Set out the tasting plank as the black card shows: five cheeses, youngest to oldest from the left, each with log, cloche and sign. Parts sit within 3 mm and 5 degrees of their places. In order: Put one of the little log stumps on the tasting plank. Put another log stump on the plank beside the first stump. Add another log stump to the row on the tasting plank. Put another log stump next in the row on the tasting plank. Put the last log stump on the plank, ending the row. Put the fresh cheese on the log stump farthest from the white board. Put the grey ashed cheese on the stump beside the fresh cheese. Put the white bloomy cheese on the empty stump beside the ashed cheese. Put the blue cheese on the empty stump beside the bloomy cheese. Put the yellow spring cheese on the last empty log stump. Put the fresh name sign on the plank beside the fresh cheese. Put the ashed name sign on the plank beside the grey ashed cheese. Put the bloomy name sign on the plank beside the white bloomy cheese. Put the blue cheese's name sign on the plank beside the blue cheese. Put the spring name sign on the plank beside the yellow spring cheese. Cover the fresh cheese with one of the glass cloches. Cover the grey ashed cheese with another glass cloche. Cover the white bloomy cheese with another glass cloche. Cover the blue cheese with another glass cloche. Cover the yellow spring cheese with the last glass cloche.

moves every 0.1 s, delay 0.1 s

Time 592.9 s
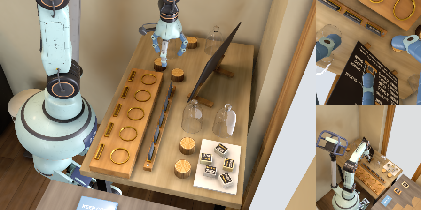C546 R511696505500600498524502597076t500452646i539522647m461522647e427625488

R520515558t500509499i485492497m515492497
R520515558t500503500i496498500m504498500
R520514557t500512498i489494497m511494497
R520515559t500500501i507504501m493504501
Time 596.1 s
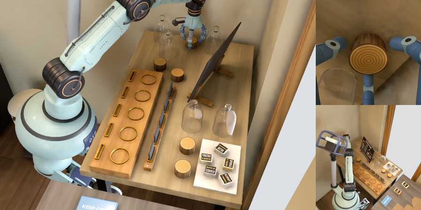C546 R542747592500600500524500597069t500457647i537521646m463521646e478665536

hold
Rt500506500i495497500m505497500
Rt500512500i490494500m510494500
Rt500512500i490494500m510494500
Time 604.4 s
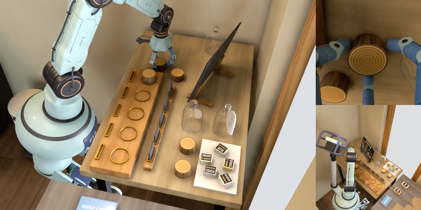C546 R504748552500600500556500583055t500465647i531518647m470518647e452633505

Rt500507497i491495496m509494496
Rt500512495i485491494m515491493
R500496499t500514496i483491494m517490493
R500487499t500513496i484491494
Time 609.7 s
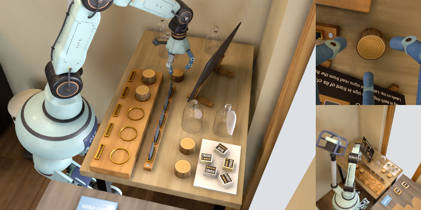C546 R521737533499600499555501583070t500457646i537521646m463522646e452632499

hold
hold
hold
R500506500
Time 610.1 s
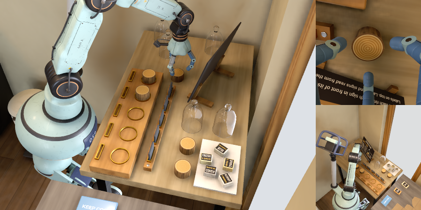C546 R522738534500600500555500583070t500457646i537521646m463522646e454633500

R500513499
R500517499
R500516500
R500513500
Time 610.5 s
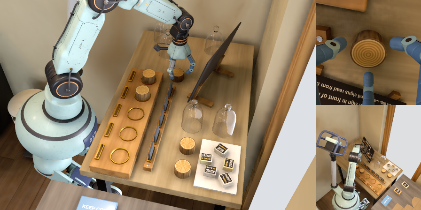C546 R522744533500600500555500583070t500457646i537521646m463522646e456634500

R500509500
hold
hold
hold
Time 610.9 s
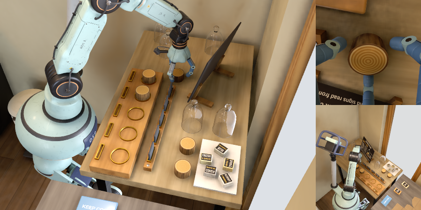C546 R522747533500600500555500583070t500457646i537521646m463522646e458635501

Rt500512500i490494500m510494500
R500501500
Rt500512500i490494500m510494500
R500500500t500502499i497499499m503498499
Rt500506498i492495497m508495497
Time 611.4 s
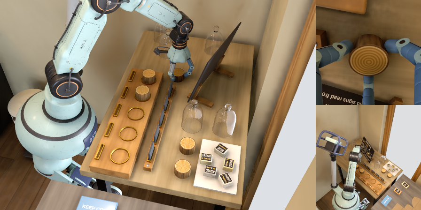C546 R522747533500600500555500583052t500467647i530517647m470517647e458636501

Rt500511496i485492494m515491494
R500495500t500513496i484491494m516491494
R499486499
R498477497
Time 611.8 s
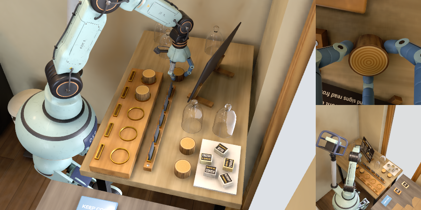C546 R522746533500600500555500583050t500468646i529517646m471517646e457635501

R496470494
R492470489
R489473484
R485477479
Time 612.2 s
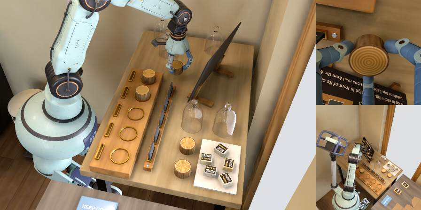C546 R519732529501600500555500583050t500468646i529517646m471517646e448630496

R482482474
R479487468
R474491463
R471494459500500501500
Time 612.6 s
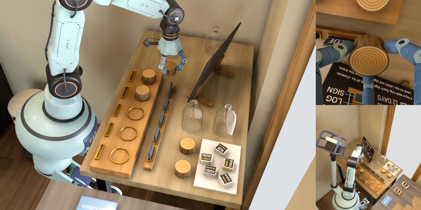C546 R509726515501600500556499583050t500468646i529517646m471517646e434626490

R469497455
R467499452
R467499452
R467501452
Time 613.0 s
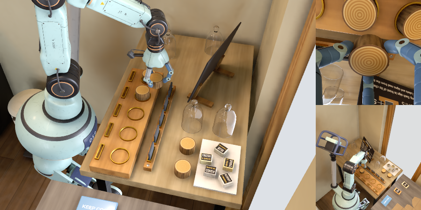C546 R497725497500600501555499583050t500468646i529517646m471517646e421624488

R468504454499500500500
R473508461
R479512469
R485516477
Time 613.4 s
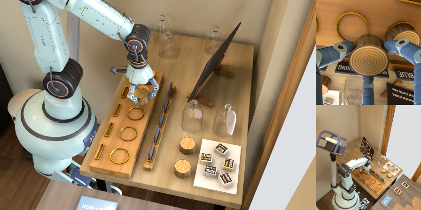C546 R484728478501600501555499583050t500468646i529517646m471517646e409624494

R491519486
R496516493
hold
R499501499
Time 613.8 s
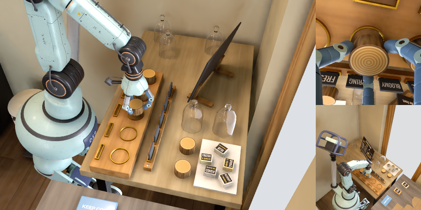C546 R480734473500600501555500583050t500468646i529517646m471517646e411624496

hold
R500500500
R500502500
R499504499
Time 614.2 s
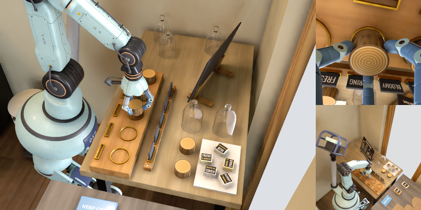C546 R480734473500600500555500583050t500468646i529517646m471517646e411624496

R499506499
R499507499
R500507500
R500506500
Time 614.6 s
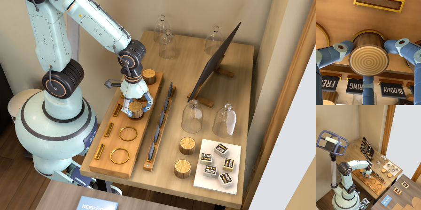C546 R480738473500600500555500583050t500468646i529517646m471517646e413624495

R500504500
R500503500
R500503500m516492494
hold
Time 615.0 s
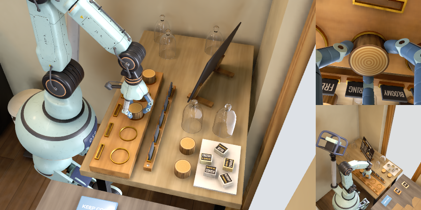C546 R480739473500600500555500583050t500468646i529517646m471517646e414624495

hold
Rt500506498i492495498m508496498
R500500500t500499500i499500500m500499500
Rt500498500i502501500m498501500
R500498500t500496500i503502500m497502500
R500491500t500491500i507504500m493504500
R501484499t500491500i507504500m493504500
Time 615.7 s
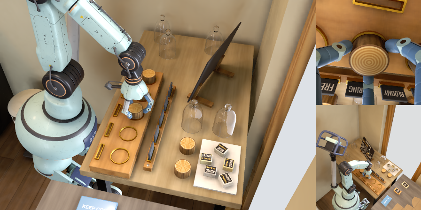C546 R480739473500600500555500583055t500466646i531518646m469518646e414624495

R506478496t500494500i504503500m495502500
R512476492
R518481487
R524488483
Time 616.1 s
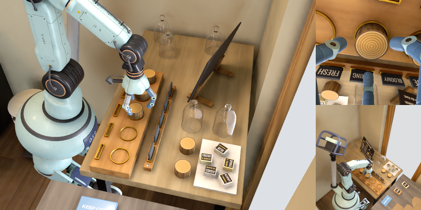C546 R483729470500600500555500583070t500457646i537521646m463521646e413624496

R530495478
R534501475
R540506471
R544510468
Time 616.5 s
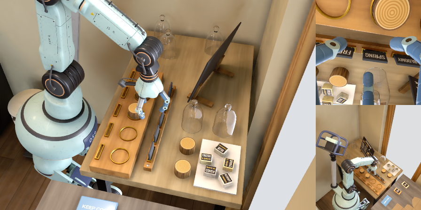C546 R497727460500600501556500583070t500457646i537522646m463521646e429625490

R546513466
R544514467
R540513470
R535513474
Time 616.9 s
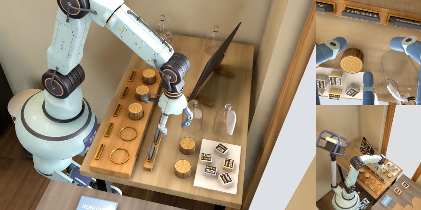C546 R514732447499600501555500583070t500457646i537522646m463521646e446630482

R526514482
R516514489
R507508495
R502503499
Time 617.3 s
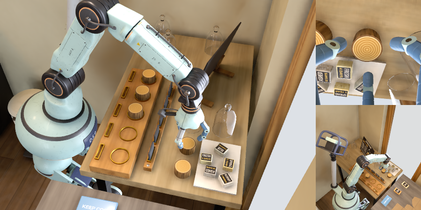C546 R526739438499600501555500583070t500457646i537522646m463521646e458637475

R500500500
hold
R500501500
R500506501
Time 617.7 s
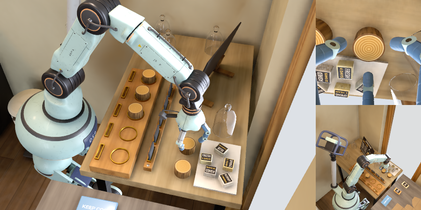C546 R527739438500600500555500583070t500457646i537522646m463521646e458637475

R500512501
R501516501
R501516500
R500513500
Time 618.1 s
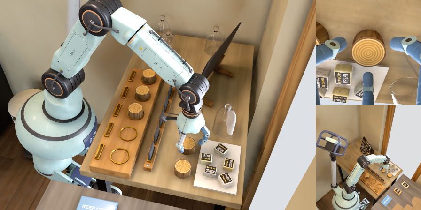C546 R527744438500600500555500583070t500457646i537522646m463521646e460639474

R500508500
R500504500
R500502500
hold
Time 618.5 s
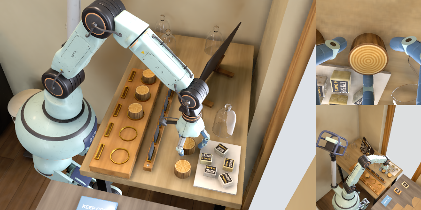C546 R527748438500600500555500583070t500457646i537522646m463521646e461640473

hold
Rt500505500i495497500m505498500
Rt500511500i490494500m510495500
Rt500511500m510494500
Rm506496500
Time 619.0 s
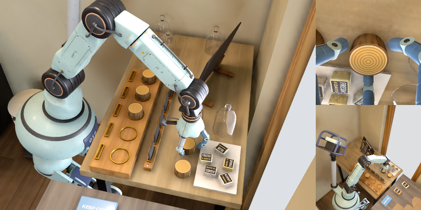C546 R527748438500600500555500583061t500462646i533519646m467519646e461640473

Rt500502499i496497499m503498499
Rt500507497i490494496m510495496
Rt500512496i484490494m515491494
Ri485491494
R500498500
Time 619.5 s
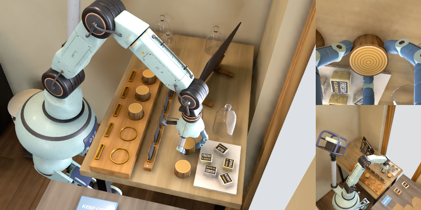C546 R527748438500600500555500583050t500467646i529517646m472516646e461640473

R499490500
R498481500i486491495
R494473501m514493495
R489469502
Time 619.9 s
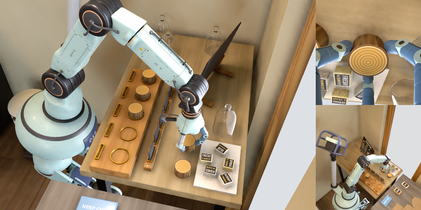C546 R526742438500600500555500583050t500467646i528517646m472516646e459638474

R483471504
R477476505
R472482506
R467488506
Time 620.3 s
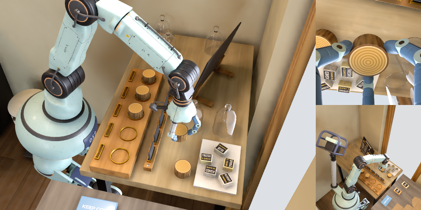C546 R516729440501600500555500583050t500467646i529517646m472516646e447631480

R459493508
R452496509
R447499510
R444503511
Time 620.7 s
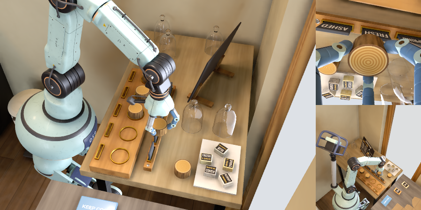C546 R496727444501600500555500583050t500467646i529517646m472516646e431626489

R447507511
R456510509
R469514505
R481515503
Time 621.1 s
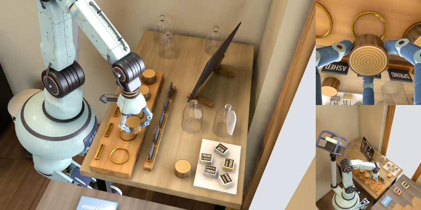C546 R477731448501600500556499583050t500467646i529517646m472516646e421624497

R492510501
hold
hold
hold
R500503500
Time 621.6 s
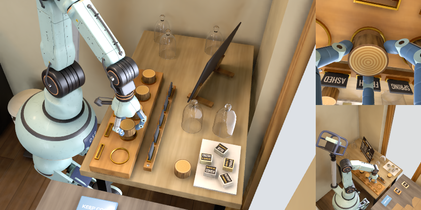C546 R474734449500600500555500583050t500467646i529517646m472516646e421624498

R500505500
R500506500
R500507501
R500507500
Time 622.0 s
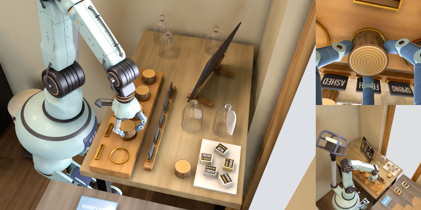C546 R474736449500600500555500583050t500467646i529517646m472516646e421624497

R501505500
R500504500i487490495
R500503500
hold
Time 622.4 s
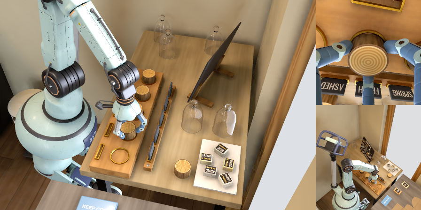C546 R474739449500600500555500583050t500467646i529516646m472516646e423624496

hold
Rt500509497i489493496m510494497
Rt500503499i496498499m503498499
R500499500t500499500i501500500m499501500
R500497500t500497500i503501500m497502500
R500491500t500495500i504502500m496502500
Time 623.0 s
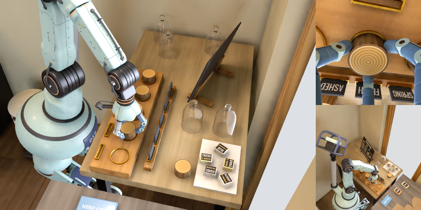C546 R474739449500600500555500583052t500465646i530517646m471517646e423624496

R501484499t500492500i507504500m493504500
R506478496
R511476492t500497501m496503501
R518480487500499500500m498501501
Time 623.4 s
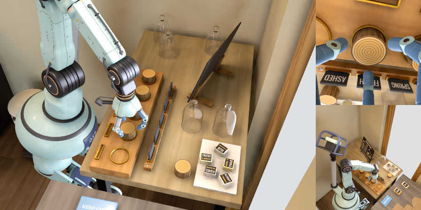C546 R475733448500600500555500583066t500458646i536520646m465520646e421624498

R524488483i500501501
R530496478500497500500
R534501475500496500500
R540506471500495500500
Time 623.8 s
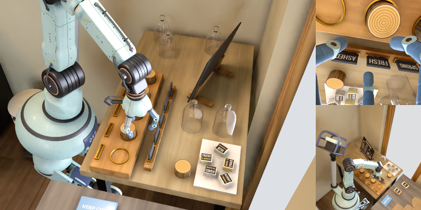C546 R485726440500600500553500585070t500457647i537521647m463521647e427625492

R544510468500495500500
R545513467499494499500
R545514468499494499500
R541513471500495499500
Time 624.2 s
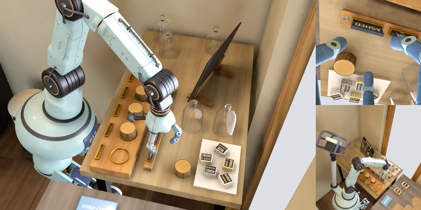C546 R506731425499600500545500589069t500457647i537521647m463521647e449633474

R535513474500496499500
R526514481
R517514489499499499500
R508508495
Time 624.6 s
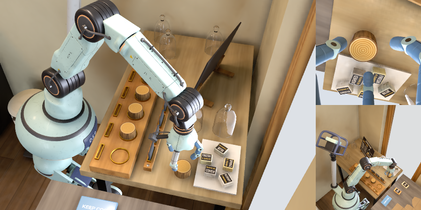C546 R520737415499600501541500591069t500457647i537521647m463521647e460641466

hold
hold
hold
R499507500
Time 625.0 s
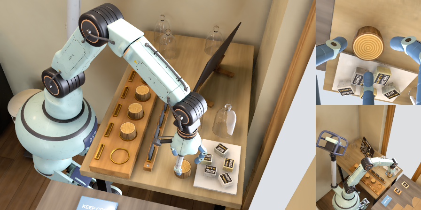C546 R521738414500600500541500591069t500457647i537521647m463521647e460641465

R499514500500499499500
R500517500
R500516500
R500513500
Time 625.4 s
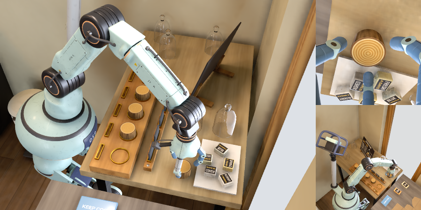C546 R521743414500600500540500592069t500457647i537521647m463521647e461642464

R500509500
R500505500
hold
hold
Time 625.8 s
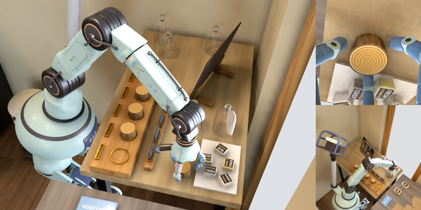C546 R521748414500600500540500592069t500457647i537521647m463521647e462644463

hold
Rt500513500i489494500m510494500
hold
Rt500512500i489494500m511494500
Rt500502499i499499499m501499499
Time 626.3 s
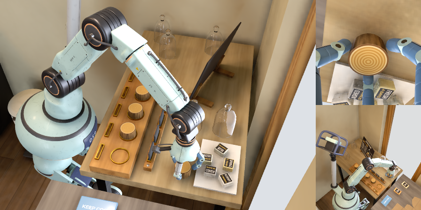C546 R521748414500600500540500592052t500467647i530518647m470517647e462643464

Rt500506497i493495497m507496497
Rt500511496i486492495m514492495
Rt500515495i481489493m518490493
hold
R500495500
R499486500
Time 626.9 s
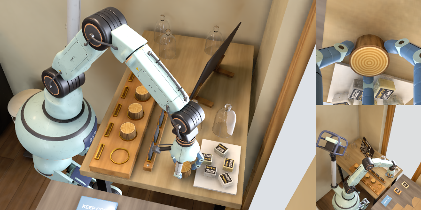C546 R521747414500600500540500592050t500469646i529517647m471517646e462643464

R495478501
R489474502
R482474503
R475477505
